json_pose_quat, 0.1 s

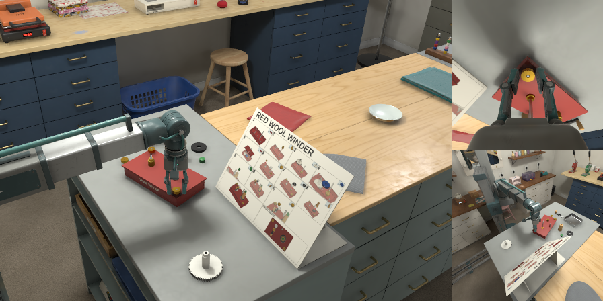R 236 -647 65, 0 0 -100, 13 99 0, 34. Base. Camera -911 -515 986, 80 -20 -56, -22 -98 4
{"arm": {"position": [0.236, -0.647, 0.065], "rotation": [0.002, -0.067, -0.998, -0.001], "gripper": 0.034}, "base": [0.000, 0.000, 0.000]}

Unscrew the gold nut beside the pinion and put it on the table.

{"arm": {"rotation": [0.001, -0.373, -0.928, -0.002], "gripper": 0.015}}
